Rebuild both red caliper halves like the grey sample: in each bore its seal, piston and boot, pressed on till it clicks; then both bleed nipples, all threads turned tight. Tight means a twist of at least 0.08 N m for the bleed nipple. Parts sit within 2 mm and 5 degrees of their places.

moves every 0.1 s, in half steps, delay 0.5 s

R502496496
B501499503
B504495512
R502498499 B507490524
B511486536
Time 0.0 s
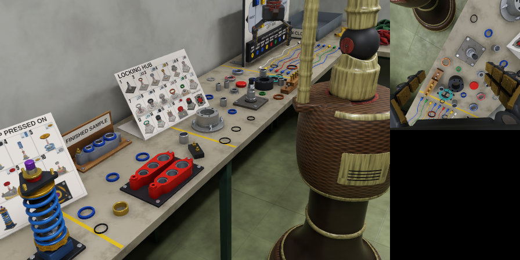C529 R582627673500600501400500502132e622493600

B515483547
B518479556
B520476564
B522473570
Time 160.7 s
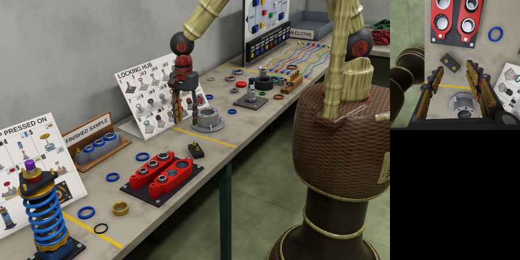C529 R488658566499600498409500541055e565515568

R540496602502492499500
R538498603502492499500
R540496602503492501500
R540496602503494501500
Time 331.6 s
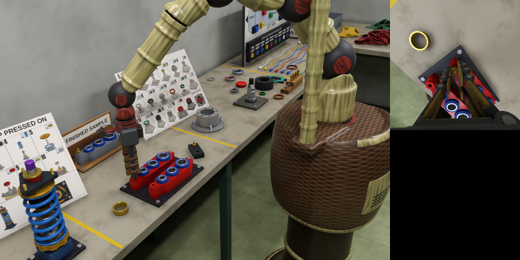C529 R441679509499600501465499594012e518537518

R503496501500414500500
R503496501500396500500
R503496501500392500500
R503496501500392500500
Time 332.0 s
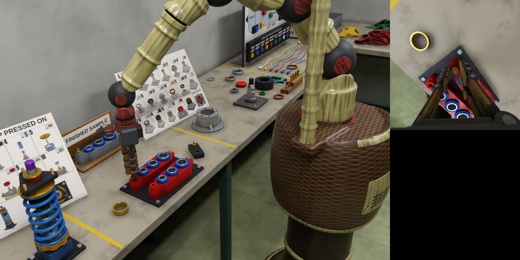C529 R441679509499600500464499593022e518536518

R503496501500392500500
R502496499500392500500
R502496499501392502500
R504496500501392502500
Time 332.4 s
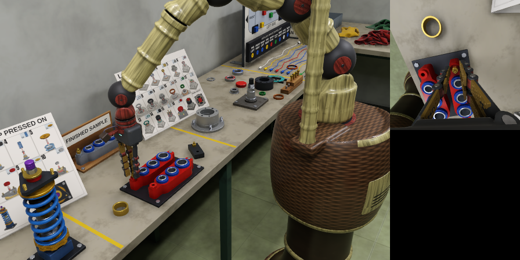C529 R441679509499600500416499554022e518536519

R504496500502392499500
R502496499502392499500
R502496499500392500500
R502496499500392500500
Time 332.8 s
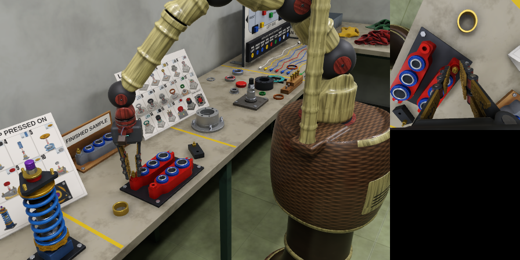C529 R441679509499600500403499476022e518536519

R503496501500392500500
R503496501500392500500
R503496501500392500500
R503496498503392501500
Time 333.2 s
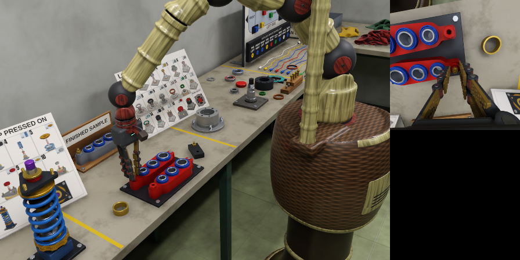C529 R441679509499600500451500413022e518536518

R503496498503392501500
R504496500500392500500
R503496501500392500500
R503496501500392500500
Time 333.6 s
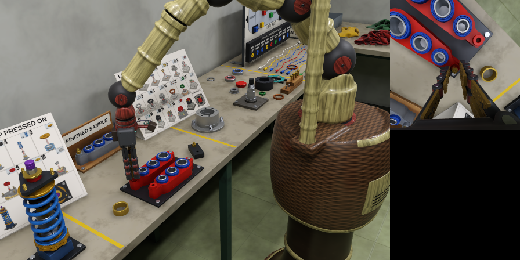C529 R441679509499600500530500404022e518536519

R502496499500392500500
R503496501501392502500
R504496500501392502500
R504496500502392499500
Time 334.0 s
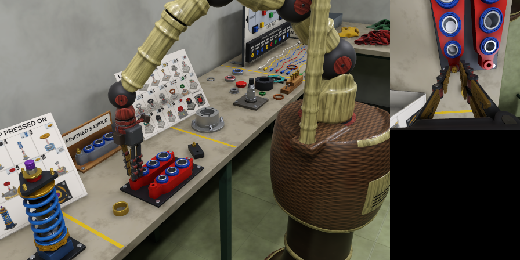C529 R441679509499600500590501456022e518536519

R503496501502400499500
R502496499500438500500
hold
hold
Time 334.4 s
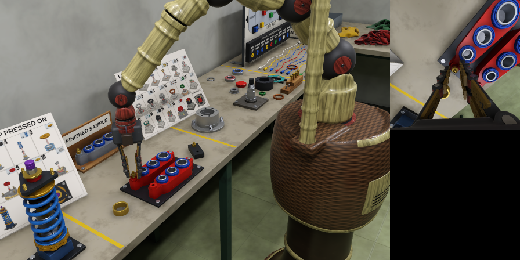C529 R441679509499600500594501535022e518536519

R503496501500500500485
hold
hold
hold
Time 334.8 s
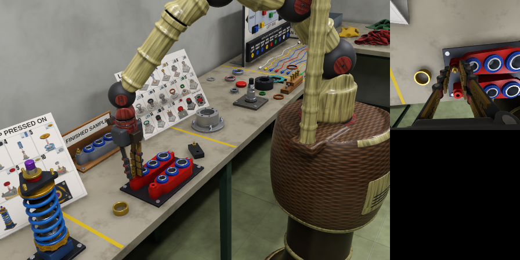C529 R441679509499600500559500581022e518536518

hold
hold
hold
hold
hold
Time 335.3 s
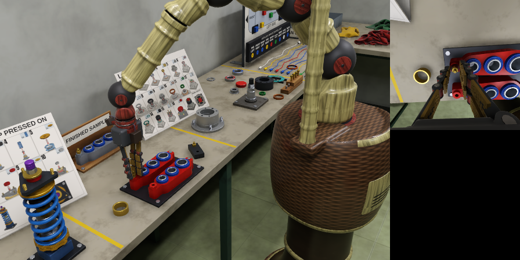C529 R441679509499600500559500581022e518537518

hold
R504496500501506502500
R504496500501544502500
R503494501498586501500
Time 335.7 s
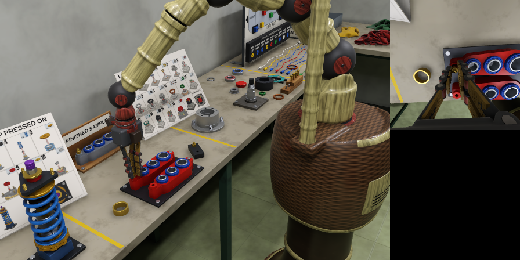C529 R441679509499600500559500581013e518537518

R503494501497604499500
R503494501500606500500
R503494501500606500500
R504494500498606501500
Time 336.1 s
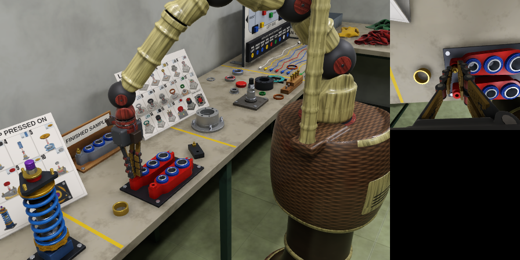C529 R441679509498600501564501577012e518536518

R504494500498608501500
R504494500500608500500
R504494500500606500500
R504494500500606500500
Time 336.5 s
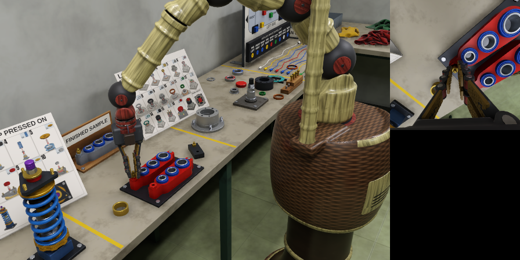C529 R441679509499600501599501511012e518536518

R504494500498608501500
R504494500498608501500
R504494500497606499500
R504494500499606498500
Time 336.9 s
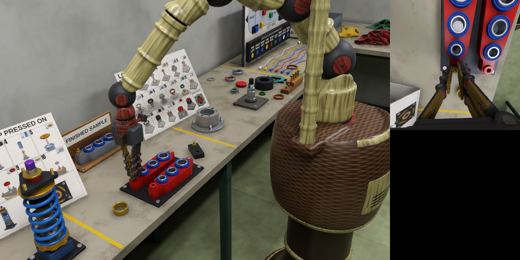C529 R441679509498600501577502436012e518536518

R504494500500606500500
R504494500498606501500
R504494500498608501500
R504494500498608501500
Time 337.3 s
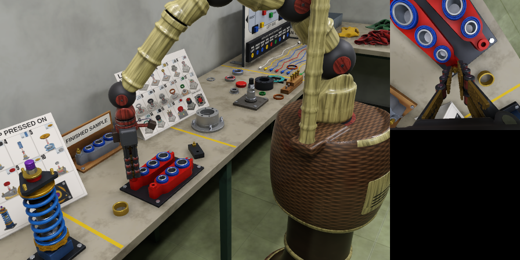C529 R441679509498600501507501400012e518537519

R505494497498606501500
R503494498498606501500
R503494498498608501500
R503494498498608501500
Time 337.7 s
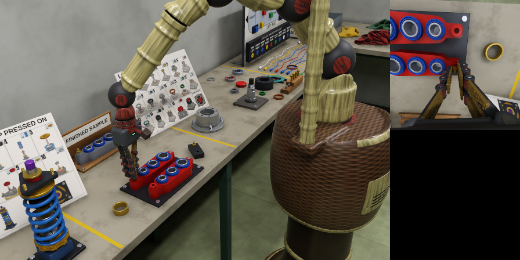C529 R441679509499600500433499426012e518537519

R503494498498606501500
R503494498498606501500
R503494498498606501500
R503494498498600501500
